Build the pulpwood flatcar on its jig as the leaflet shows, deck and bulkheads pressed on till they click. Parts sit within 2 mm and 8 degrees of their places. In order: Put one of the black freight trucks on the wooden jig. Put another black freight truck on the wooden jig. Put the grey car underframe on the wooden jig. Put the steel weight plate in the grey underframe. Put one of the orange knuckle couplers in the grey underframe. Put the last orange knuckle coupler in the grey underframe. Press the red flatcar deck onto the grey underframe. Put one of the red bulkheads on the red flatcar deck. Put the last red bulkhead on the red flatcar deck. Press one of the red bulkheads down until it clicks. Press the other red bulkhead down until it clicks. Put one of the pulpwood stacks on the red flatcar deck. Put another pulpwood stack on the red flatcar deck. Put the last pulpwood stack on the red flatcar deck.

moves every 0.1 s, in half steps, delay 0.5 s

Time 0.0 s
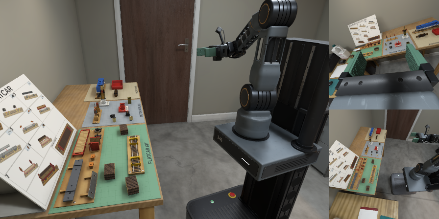C525 R546542513403508478479514597094e599497450

hold
B503500495
B510500483
B520499466
B530499449
R499500502 B538498438
B542497431
B543497428
B542497432
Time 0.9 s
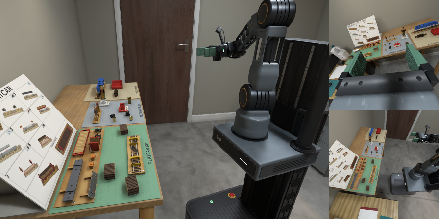C525 R546542514402507480481514597094e597497450

B538498440
B532498449
B523499463
R501500498 B513499480
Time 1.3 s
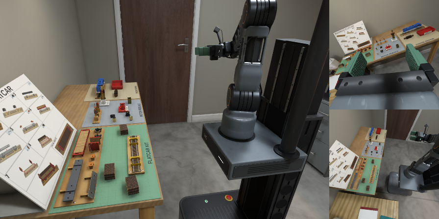C525 R542542521400508499500514599094e582497449

hold
hold
R500500500
hold
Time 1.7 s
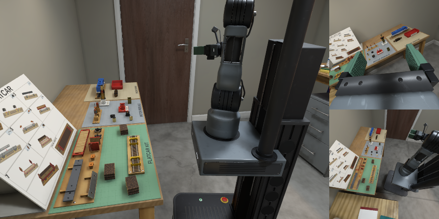C525 R539542528402508516517514598094e566497450

hold
hold
R486504488503494499460
R471510474505486496460
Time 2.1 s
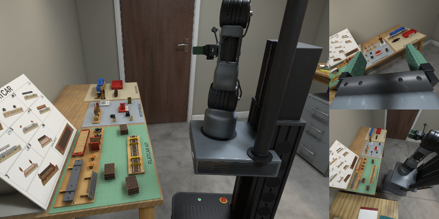C525 R539542529402507517518514597094e562497450

R453518457507478495460
R440522444511470493500
R431526435512466491460
R429528431512464491460
R427528430512464491466
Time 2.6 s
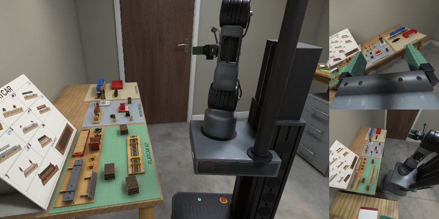C525 R538542528402508516517513598094e562497450

R427526430512462491500
R427528430512462491500
R429528431512462491500
R431528432512464491500
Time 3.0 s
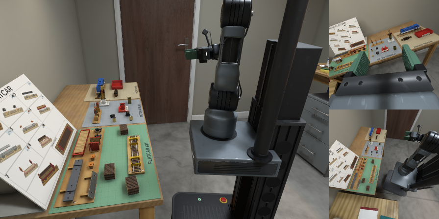C525 R526546517401512498498506600074e562498447

R431528432514464492500
R431528432513464494500
R431528432512464491500
R431528432512464491500
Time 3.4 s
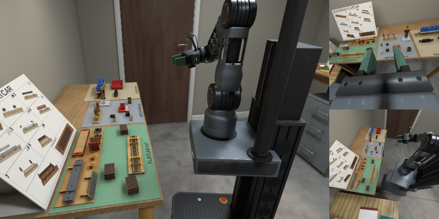C525 R511552502406520473472498596040e563498445

R431530432512464491500
R431530435512464491500
R431528435512464491500
R431528435512464491500
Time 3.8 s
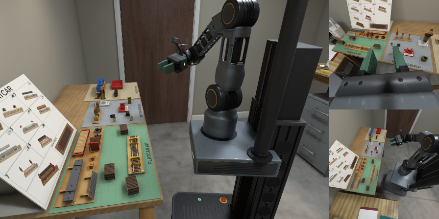C525 R494559486419529449445491583040e565497449

R431528435512464491500
R430528437514464492500
R432528438513464494500
R432530438511464493500
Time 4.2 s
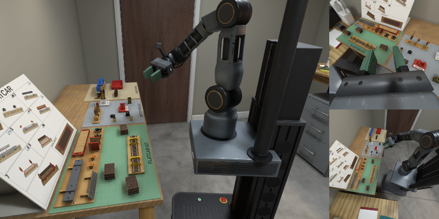C525 R482564474434538435427489568040e561497454

R432530438512464491500
R436528442512464491500
R444524449512464491500
R457522459512464491500
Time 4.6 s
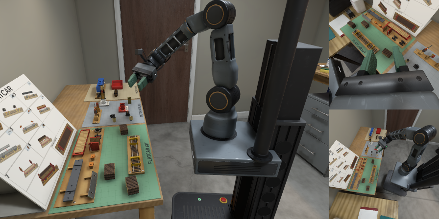C525 R468570461456549425411489545040e550499461

R466522467513466494500
R474520473513466494500
R473522475511466493500
R458538464507476495500
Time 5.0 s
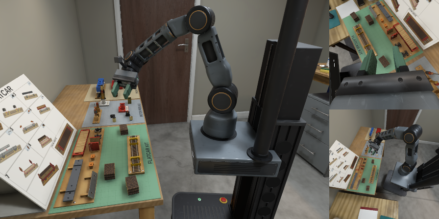C525 R453576446483558421402493516040e529506463

R446558453504490498500
R450574455
R462578466500500500500
R478566483
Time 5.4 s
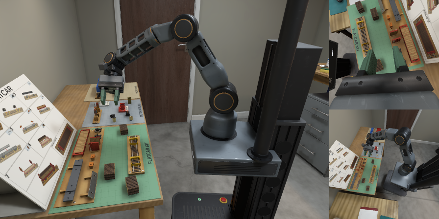C525 R446581440506566425401498490040e516513461

R491546492
R498522499
R499508502
hold
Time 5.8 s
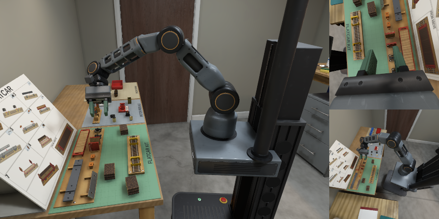C525 R437591432514568428402501482040e506522459

hold
R501512503
R501528503
R501540503
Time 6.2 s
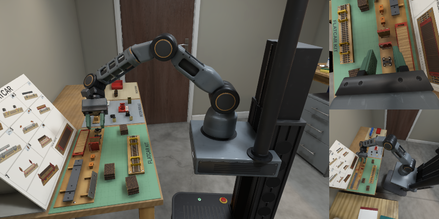C525 R434601429514568428402500482040e501527459

R501542503502502501500
R501536503
R502526501
R500514500
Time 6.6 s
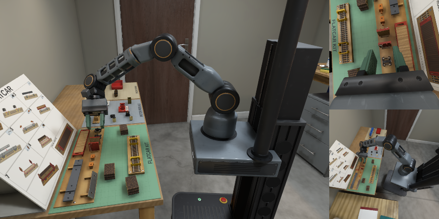C525 R434602430514568428402500482040e501528459

hold
hold
R500498500500500500475
R500500500
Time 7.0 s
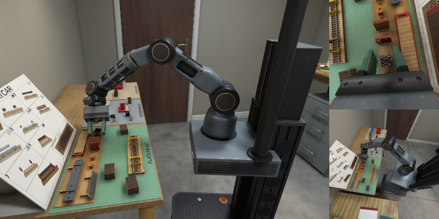C525 R434611430513568428402500483040e498531459

hold
hold
hold
hold
hold
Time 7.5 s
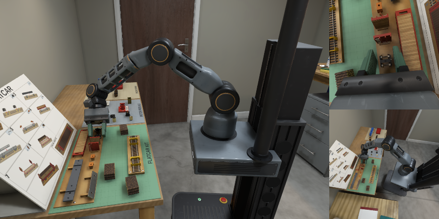C525 R434612430513568428402500483040e498532459

hold
R501480498
R506460494
R523442481
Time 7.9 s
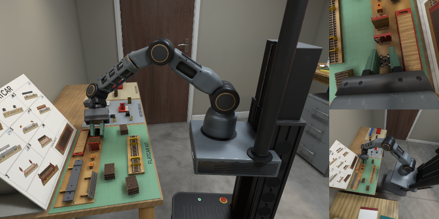C525 R434612430513568428402500483025e498532459

R543438462
R560448445
R571466437
R576484433
R577492431
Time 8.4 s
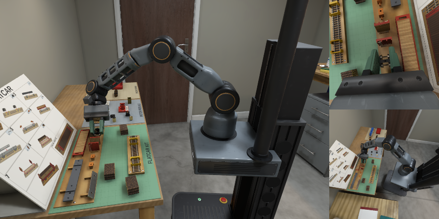C525 R435607429512568428402500483025e500529459

R578498429
R578502429
R577506431
R575514435
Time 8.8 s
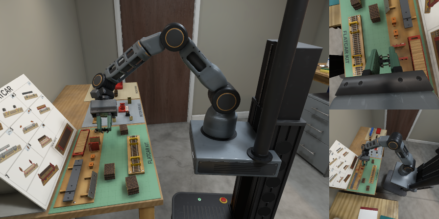C525 R448598418512569428401500483025e510517454

R566524441
R555534453
R533536471
R514530487
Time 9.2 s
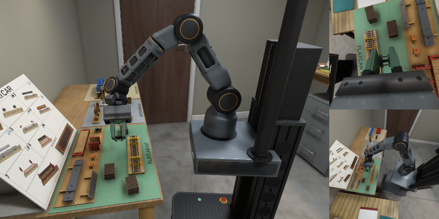C525 R464598403512569428401500483025e521510448

R504518498
hold
R500500500
hold
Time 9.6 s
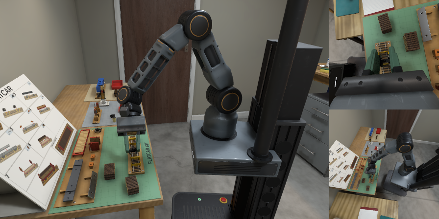C525 R477603392513568428402500483025e526507443

hold
hold
R500508500
R500514500498498499500
R500518500
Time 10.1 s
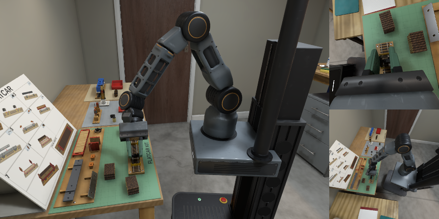C525 R478607391513568428402500483025e525508442

R499516502500500500510
hold
R500504500
hold
hold
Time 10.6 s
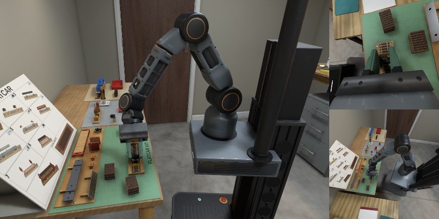C525 R478608391514568428402500482025e523509441

hold
hold
hold
R504500500
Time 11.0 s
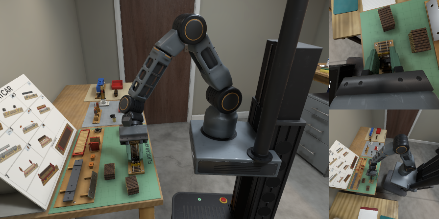C525 R478610391513568428402500482032e522510441

R508498502
R508498502
hold
R503500499
R500500500
R496500500
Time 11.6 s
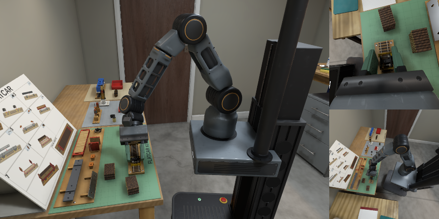C525 R479610391513568428402500482035e522510441

R491500499
hold
hold
hold
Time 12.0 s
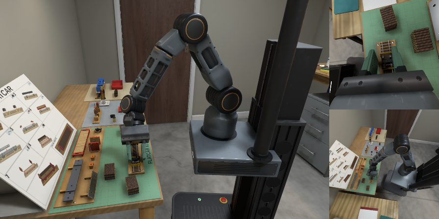C525 R480610391513568428402500482035e523509441

R496480502
R490462510500500500505
R466458536502500501500
R443470562504500500500
